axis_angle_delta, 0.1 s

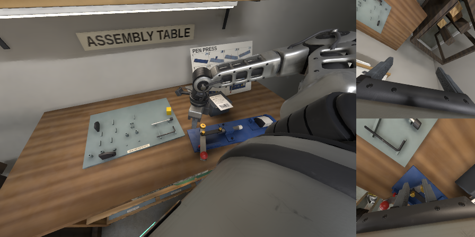R 319 -320 934, 0 -1 -100, 54 -84 1, 33. L 380 342 1440, 44 16 -88, -19 98 8, 110. Base. Head -39 48. Camera 102 -49 1336, 52 -42 -74, -62 -78 0

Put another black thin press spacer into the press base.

right position: 2.2 3.7 0.0; rotation: 0.00 0.00 1.00 7.5
left position: 0.0 0.0 0.0
base: 0.0 0.0 0.0
head: 0.1 0.0
